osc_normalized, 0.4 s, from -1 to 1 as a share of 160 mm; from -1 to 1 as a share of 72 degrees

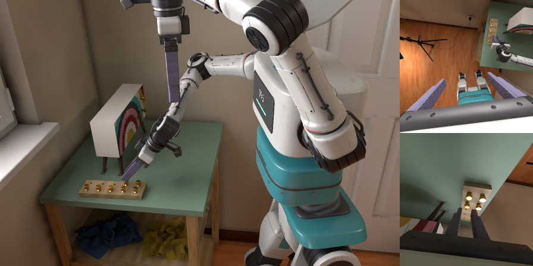R 555 -262 826, 63 -15 -77, 23 97 0, 28. L 372 28 1275, 0 0 -100, 0 -100 0, 128. Base. Camera 386 891 1630, -7 -87 -49, -99 10 -4

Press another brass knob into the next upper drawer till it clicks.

[-0.005, 0.001, -0.127, 0.003, 0.000, 0.000, 0.57, 0.000, 0.000, 0.000, 0.000, 0.000, 0.000, -1.00, 0.000, 0.000, 0.000]
